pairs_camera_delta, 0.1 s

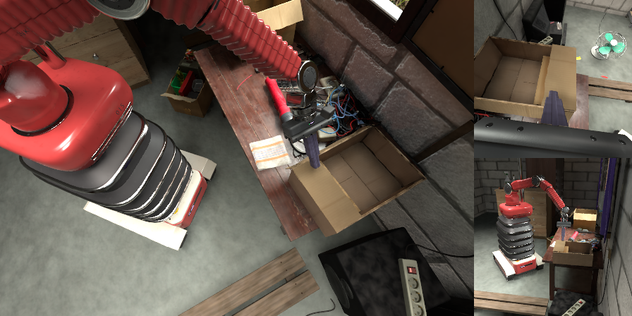R 242 16 690, 34 79 51, -88 46 -12, 0. Camera 791, -9 -41 -91

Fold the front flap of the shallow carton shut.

position x=-9 y=+4 z=-13 rotation rx=+0.1 ry=-0.5 rz=-2.0 grip=+1
